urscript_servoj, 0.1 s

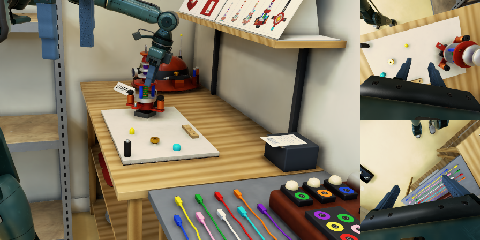R joints 116 46 -93 114 -67 97 -111, 381 -169 1176, 0 0 -100, 0 100 0, 110. L joints 47 89 -64 86 90 -89 -2, 303 575 948, -27 0 -96, -1 100 0, 44. Torso joints 468. Base. Camera 659 -739 1273, -18 93 -32, 98 20 4
servoj([2.0203, 0.8071, -1.6253, 1.9931, -1.1751, 1.6887, -1.9399]) # right
rq_move(0) # right
servoj([0.8237, 1.5500, -1.1100, 1.4971, 1.5639, -1.5619, -0.0404]) # left
rq_move(153) # left
set_torso([0.468])
set_base([0.000, 0.000, 0.0000])

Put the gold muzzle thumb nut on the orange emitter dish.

servoj([0.7964, 1.5418, -1.1245, 1.5189, 1.6011, -1.4779, 0.1403]) # left
set_base([0.000, 0.000, 0.0002])
